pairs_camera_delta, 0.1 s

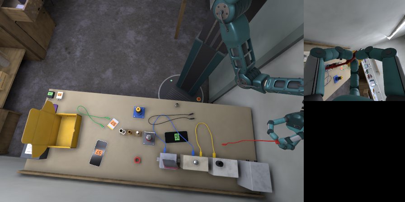R 430 142 516, -83 55 -8, -50 -80 -32, 9, tips 0 -12 136, 10 6 136, -12 7 136. Base. Camera 1072, 1 -30 -95

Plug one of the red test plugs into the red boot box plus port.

position x=+29 y=+6 z=+30 rotation rx=+1.5 ry=+0.1 rz=-6.4 grip=-9 thumb thumb_x=+0 thumb_y=+5 thumb_z=-4 index index_x=+0 index_y=+0 index_z=+1 middle middle_x=+6 middle_y=-6 middle_z=-5 | base forward=+0 left=+0 turn_left=+0.0
